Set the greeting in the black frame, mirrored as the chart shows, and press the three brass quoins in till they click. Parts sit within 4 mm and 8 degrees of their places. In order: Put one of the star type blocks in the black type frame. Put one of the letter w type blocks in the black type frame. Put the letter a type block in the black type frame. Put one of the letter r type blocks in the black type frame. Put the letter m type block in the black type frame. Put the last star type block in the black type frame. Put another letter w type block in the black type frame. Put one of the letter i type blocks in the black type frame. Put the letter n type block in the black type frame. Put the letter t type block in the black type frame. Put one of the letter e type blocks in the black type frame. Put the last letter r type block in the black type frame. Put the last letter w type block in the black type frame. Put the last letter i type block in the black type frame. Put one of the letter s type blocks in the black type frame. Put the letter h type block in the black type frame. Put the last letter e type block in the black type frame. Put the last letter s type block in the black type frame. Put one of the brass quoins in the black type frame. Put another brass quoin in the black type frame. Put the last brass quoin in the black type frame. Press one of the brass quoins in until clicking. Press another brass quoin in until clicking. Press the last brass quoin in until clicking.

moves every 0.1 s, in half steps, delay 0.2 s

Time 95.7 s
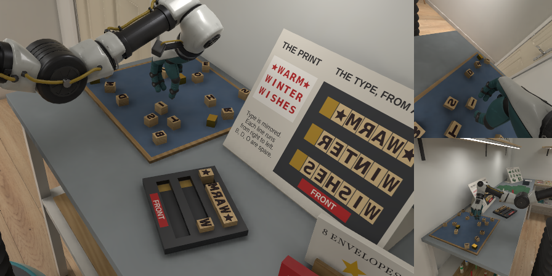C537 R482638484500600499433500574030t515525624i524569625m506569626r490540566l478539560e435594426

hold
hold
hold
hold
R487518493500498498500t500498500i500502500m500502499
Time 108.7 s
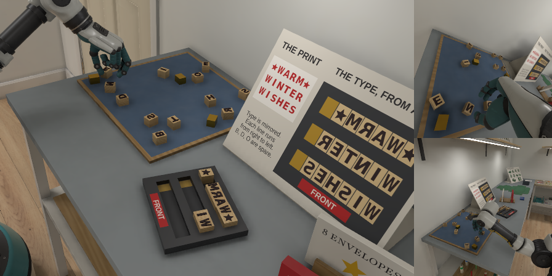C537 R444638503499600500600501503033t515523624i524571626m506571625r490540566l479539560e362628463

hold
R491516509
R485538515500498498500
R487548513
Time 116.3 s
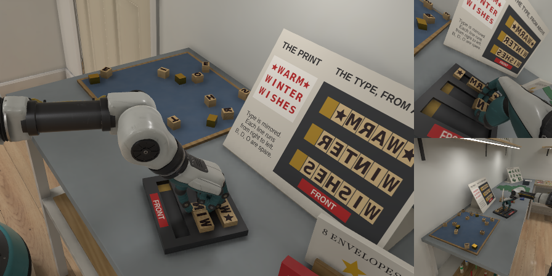C537 R505649394500600500596500529023t516527624i524565625m507565625r490543556l478542550e401592387

Ri500503500m500504500
R496496500
Rm500503501
Rm500503501
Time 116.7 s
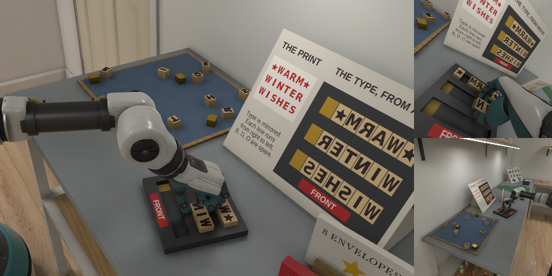C537 R505649394500600500596500529030t516523624i524569626m507568624r490543556l478542550e401592387

R496484502m500504501
R496468502500502500500
R492452519500510500500i500501500r500499501l500499501
R482444548500524500500m499500500r500499502l501497503
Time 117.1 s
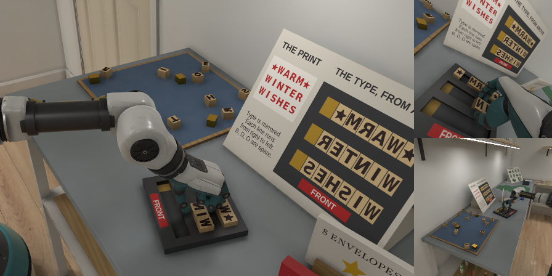C537 R505647394500600500596500529032t516523624i524570626m507571625r490543556l478542550e401591386

R473454579498538500500t499500500r500498506l500499504
R469474603498550500500m500499500r500499504l501498504
R466492619500558500500r500497504l501499505
R467496627502562500500r500499505l501499504
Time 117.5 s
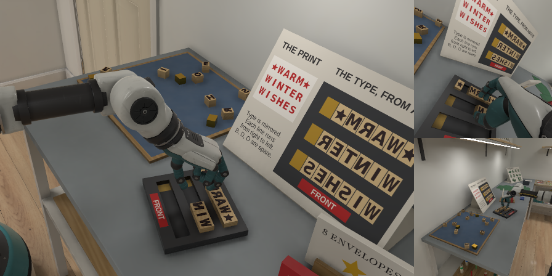C537 R502639406500600499600500510033t516523624i524571626m506572625r490541560l478540554e398593384

R467496631502564500500l500500504
R467496631500564500500r500501503l500500502
R465498632500564502500
R465498632500564502500r500500501
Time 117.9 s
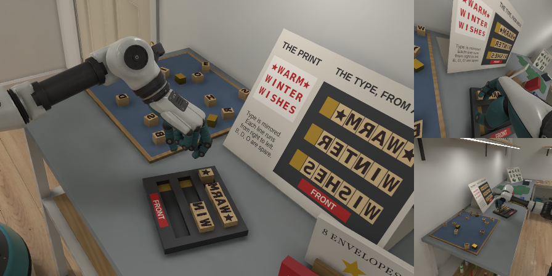C537 R495638431501600500594499465033t515523624i524571626m507571625r490540565l479539559e399611414

R467498625500558502500
R471498605498548500500
R478496574498536500500
R485496539500520500500
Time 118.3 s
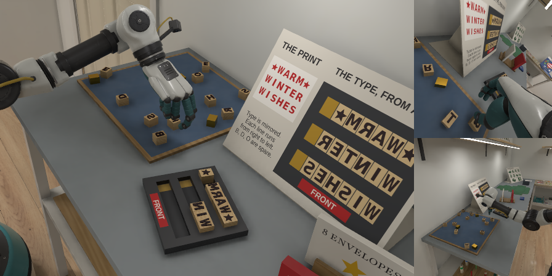C537 R489638457500600501571500429033t515523624i524571626m507571625r490540566l479539559e399609447

R491496517500508500500
hold
hold
hold
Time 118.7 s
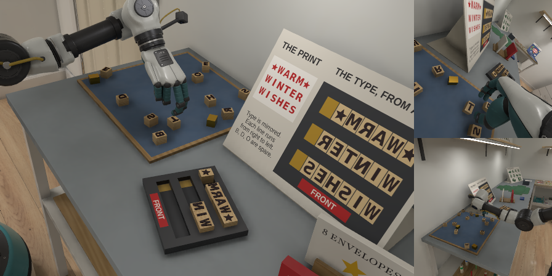C537 R487638465500600500560500420033t515523624i524571626m507571625r490540566l479539559e399607453

hold
hold
R498496498
R500496498
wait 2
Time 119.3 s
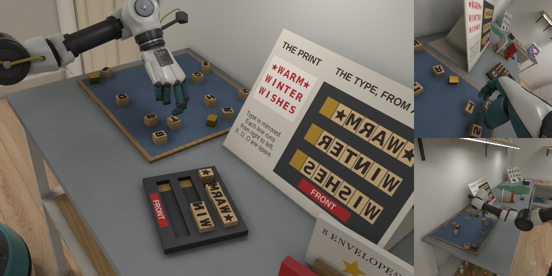C537 R487638465500600500561500421033t515523624i524571626m507571625r490540566l479539559e399606453

hold
R503516506t500499500i500501500m500501500
R507538509
R503546510
R500540504502500500500
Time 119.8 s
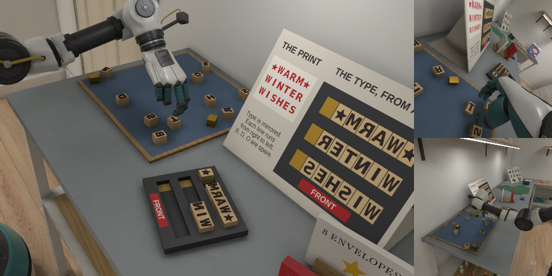C537 R488641466500600500561500421034t515523624i524571626m507571625r490540566l479539559e399606455

R498526500
R496510498500500500500
hold
hold
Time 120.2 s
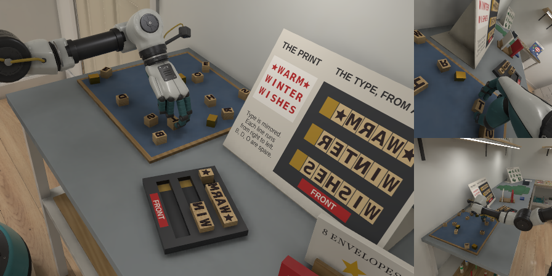C537 R489649466500600500561500420035t515522624i524572626m507572625r490540566l479539559e398606455

hold
R498496500t500505500i500494500m500495500
hold
Rt500505500i500494500m500495500
Rt500504500i500494500m500495500
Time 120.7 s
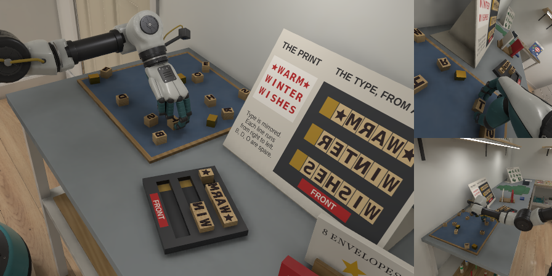C537 R489649466500600500561500421030t515524624i524569626m507569625r490540566l479539559e398606455

Rt500499500i500499500m500495500
Rt500503499i499498499m500499499
Rt501509498i499496499m499498499r500500499l500500499
Rt501516496i499494498m499496498r500500497l501500497
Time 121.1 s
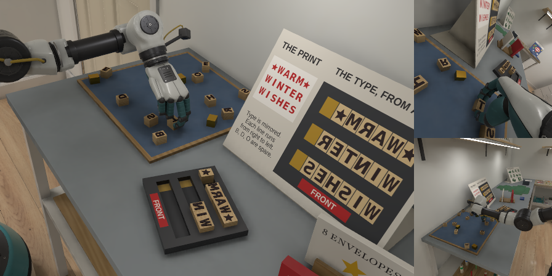C537 R489649467500600500561500421025t515525625i524565626m507565626r490540566l479539559e398606455

R496486500t501516496i499492498m499494498
R496470500m500493497r500500497
R498456496500498500500r500500497l501501497
R499452492500496500500
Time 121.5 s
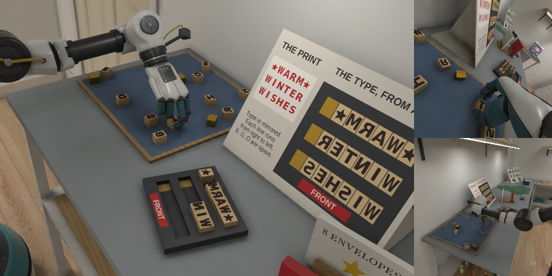C537 R489648467500600500561500421023t515528624i524565626m506566625r490540563l479539557e399606455

R502462476500488500500i499492498r500500497
R506480453500476500500r500500497l500500498
R513494423500460498500
R519498400500446498500
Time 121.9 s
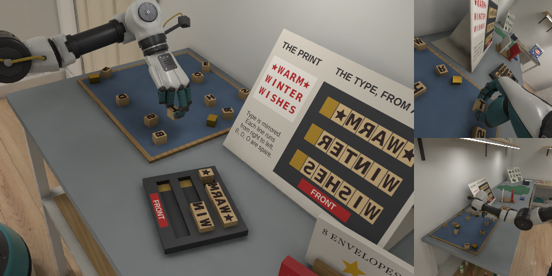C537 R489640463500600500566500425023t514527624i524564626m506565625r490540560l479540554e399608449

R520496386498438496500r500501498l500501498
R520494384497438494500
R520496386497438494500
R520498384499436492500t502515496r499501499l500501499
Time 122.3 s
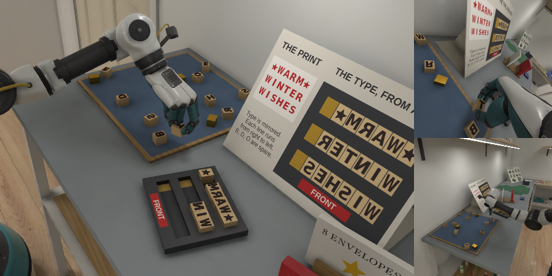C537 R494640442502600499589498455023t514527624i524564626m506565625r491540558l479540552e398613419

R520500384499436490500
R518502384501436490500
R517502392503442490500r500502499
R516498410503452490500
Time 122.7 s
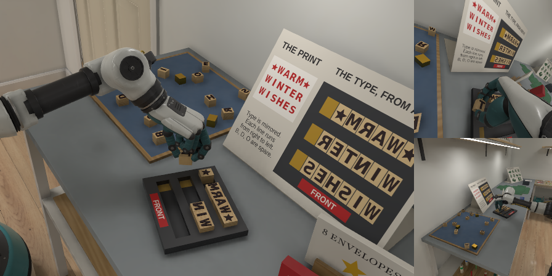C537 R499641418508600499600492500023t515527624i524564626m506565625r490541556l478541551e395597382

R512496435503468492500
R507496463502482496500
R499498484502492498500
hold
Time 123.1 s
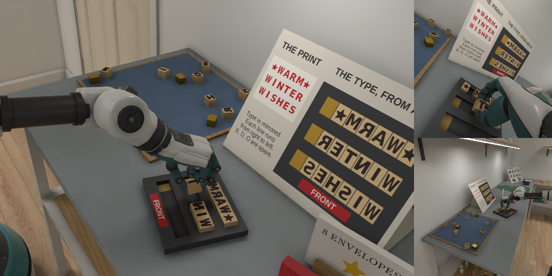C537 R502642402513599504594486530023t515527624i524564626m506565625r490543556l478542551e396581373

hold
hold
hold
hold
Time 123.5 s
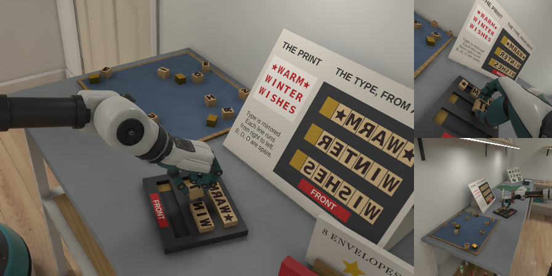C537 R502642401513599505594486532023t515527624i524564626m506565625r490543556l478542551e396581373

hold
R494496501
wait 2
R494494503
hold
R494496501
R496508500502504500500
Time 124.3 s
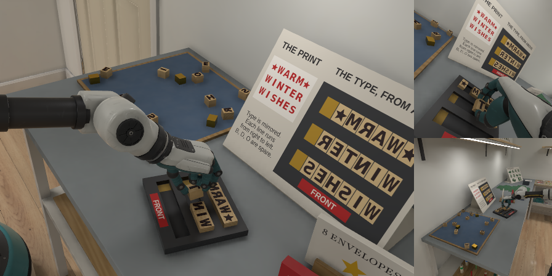C537 R502642401513599505594486532023t515527624i524564626m506565625r490543556l478542551e396580373

R498518502504506502500
R496520504504506502500
R494514505
R490506499
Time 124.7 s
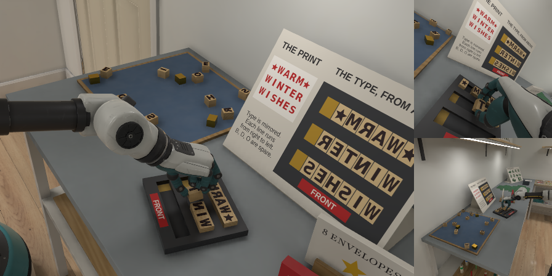C537 R502645401513599507595486529023t515527624i524564626m506565625r490543556l478542551e395585374

R490500497
R496498496495500508500
R502502498492500521500
R504506502492500525500
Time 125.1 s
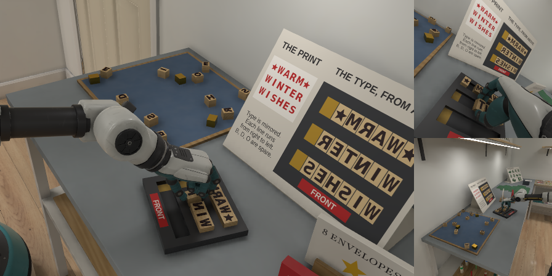C537 R502647401513599506595486528022t515528624i524565626m506566625r490543556l478542551e395587375

R502506500
R500504496
R497498492
hold
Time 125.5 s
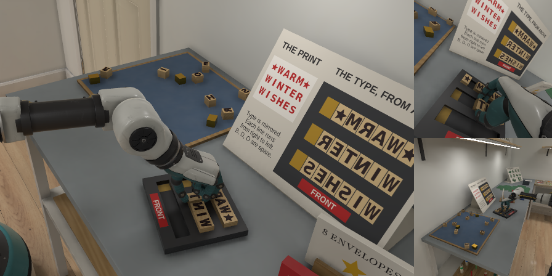C537 R503649400500600502596499529022t515528624i524565626m506565625r490543556l478542551e399593385

hold
Rt501511498i499493498m500495499
Rt500504499i500497499m500498499
Rt500499500i500501500m500501500
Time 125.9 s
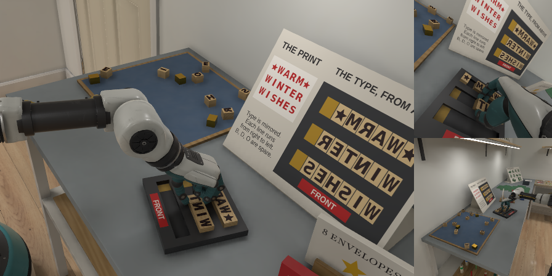C537 R503649400500600502596499529022t515528624i524565626m507566625r490543556l478542551e399593385

Rt500497500i500503500m500503500
Rt500496500i500505500m500505500
hold
hold
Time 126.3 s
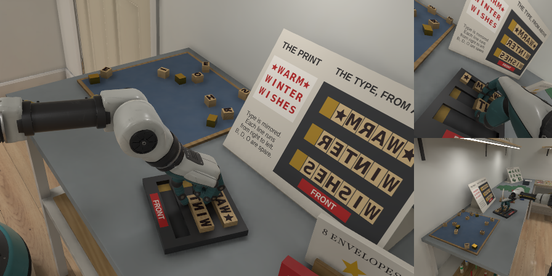C537 R503649400500600502596499529027t515525624i524567626m507567625r490543556l478542551e399593385

Rm500504501
Rm500505501
R496482502
R496464504m500506501
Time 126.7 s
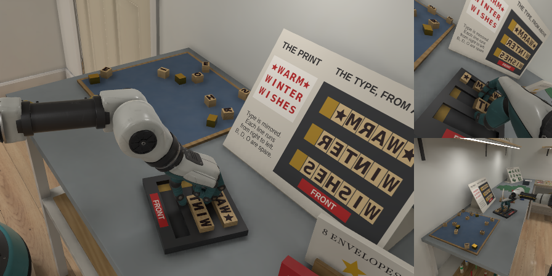C537 R503649400500600502596499529031t515523624i524570626m507568624r490543556l478542551e399593385

R486446523498508500500i500502500m500502501r500499501l500499501
R472438551498518500500i500501500m500499500r500499502l501497503
R457456580498526502500m500498500r500498506l500499504
R448480599498532502500r500499504l500499504
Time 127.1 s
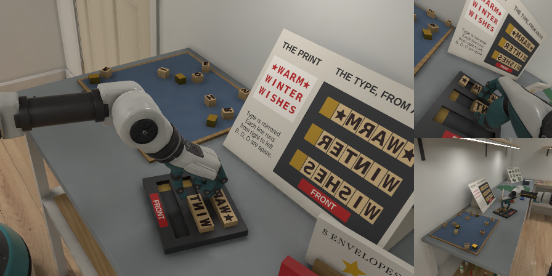C537 R502642403500600501597500525035t515523624i524571626m507573626r490542556l478541551e398587379

R445496607498536500500l500500506
R449496609500538500500r500498503
R449496607500538500500r500498503
R447496609500536500500i499499500r500499503
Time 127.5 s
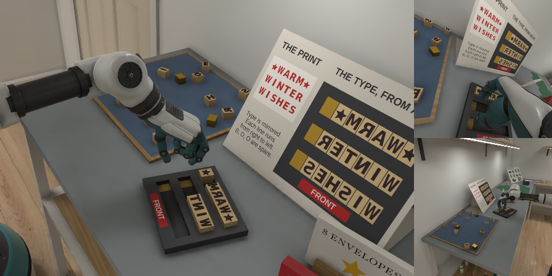C537 R491638423500600500600500502034t515523624i524572626m507571625r490541561l478539557e395600386

R445496609500536500500r500500502
R447496607500536500500
R447498607498536502500r500501501
R447498607498536502500r500501501
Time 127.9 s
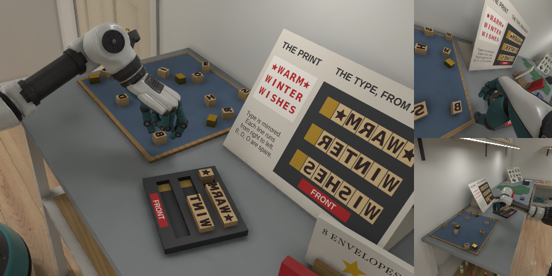C537 R481638445500600501597500475034t515523624i523571626m507571625r490539564l478539559e392618414

R447498607498536500500r500501501
R447498605498536500500
R445496607500536500500
R447494605500536500500
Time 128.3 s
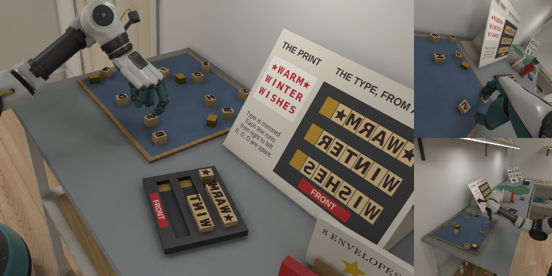C537 R471638468500600500587500451033t515523624i523571626m507571625r490540565l478539559e385623445

R459496582500528500500
R471496557500520500500
R484498527500510500500
hold
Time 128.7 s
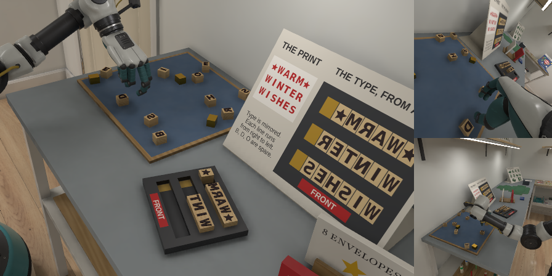C537 R461638487500600500574500432033t515523624i523571626m507571625r490540566l478539559e380618464

hold
hold
hold
hold
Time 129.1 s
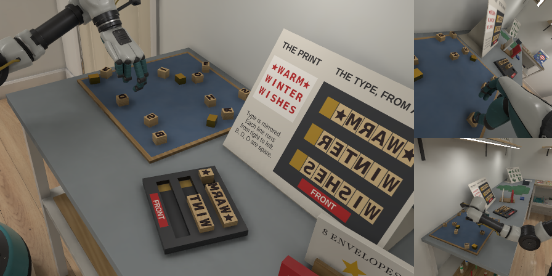C537 R460638489500600500572500430033t515523624i523571626m507571625r490540566l478539559e379618465

hold
R500498498
hold
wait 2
B499499503
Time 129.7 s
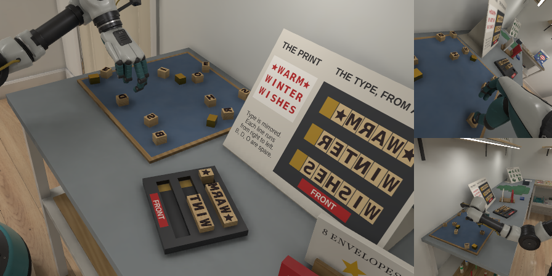C537 R461638489500600500572500430033t515523624i523571626m507571625r490540566l478539559e380618465

B495498515
B490495532
R496494498 B485491548
B481489559
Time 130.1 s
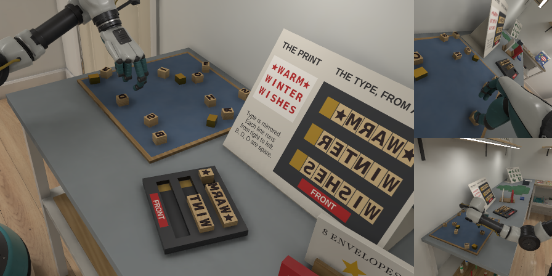C537 R458638495499600500575500434033t515523624i523571626m507571625r490540566l478539559e378618466

B478488566
B479488566
B480489562
B483490553
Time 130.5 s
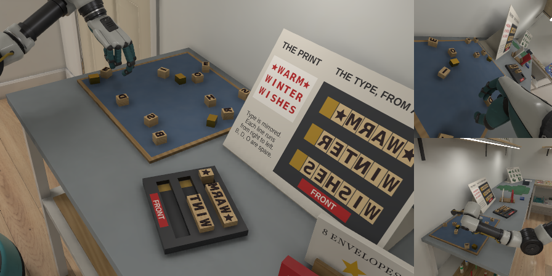C537 R446638513500600500586500449033t515523624i523571626m507571625r490540566l478539559e373618471

B488493538
B494496521
hold
hold
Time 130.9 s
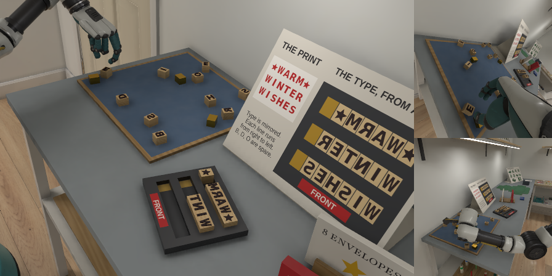C537 R436638524500600500591500460033t515523624i523571626m507571625r490540566l478539559e369617473

hold
hold
hold
hold
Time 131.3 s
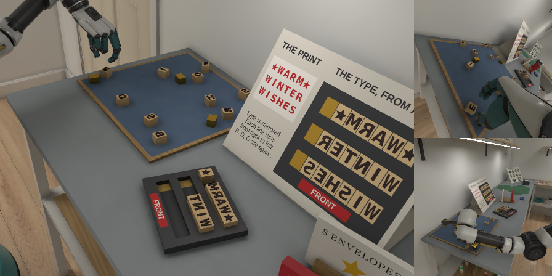C537 R436638524500600500591500460033t515523624i523571626m507571625r490540566l478539559e369618473

hold
hold
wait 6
R496518502t500502500i500498500m500497500
R497540506t501504499i500497499m500498499
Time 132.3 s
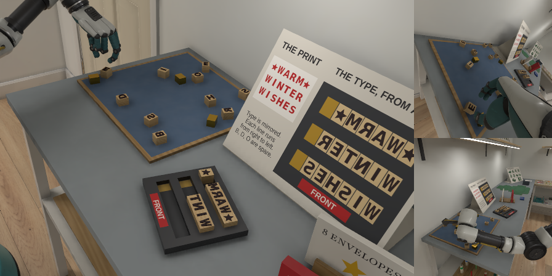C537 R436638524500600500591500460033t515523624i523571626m507571625r490540566l478539559e369618473

R497548506t500501500i500499500m499500500
R498540502t501505499i500497499m499498499
R498526500t500499500i500501500m500501500
R498510498t500504499i500498499m500498499
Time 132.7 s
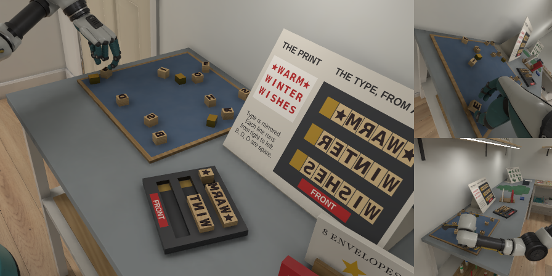C537 R436646525499600500591500460029t515525624i523569625m506570625r490540566l478539559e367619472

R498500498t501508498i500496499m500496499r500500497l501500498
Rt501513498i500493499m500494499
Rt501510498m500495499l501500497
Rt499492502i500504501m500503501r500500502l500500502
